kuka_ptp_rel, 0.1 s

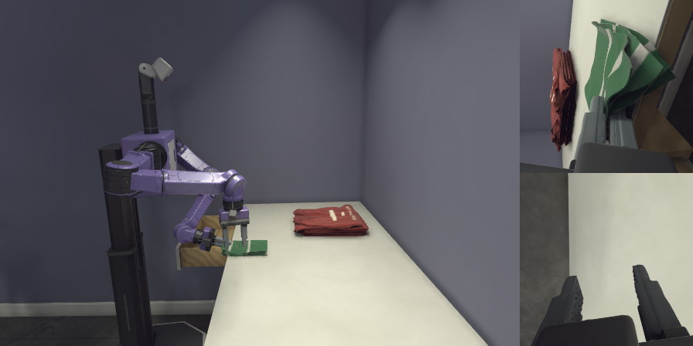R joints 86 99 84 117 -65 -97 -49, 376 -463 984, 0 0 -100, 99 12 0, 51. L joints 55 -10 47 87 -148 -127 82, 357 -103 827, 95 -14 -27, -27 4 -96, 7. Torso joints 836. Base. Camera 343 -1547 1456, 11 97 -21, 99 -12 -3

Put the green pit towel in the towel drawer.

L: PTP_REL {A1 2.58, A2 1.27, A3 2.27, A4 3.52, A5 2.90, A6 1.85, A7 -2.55}
L: GRIP(4.3)
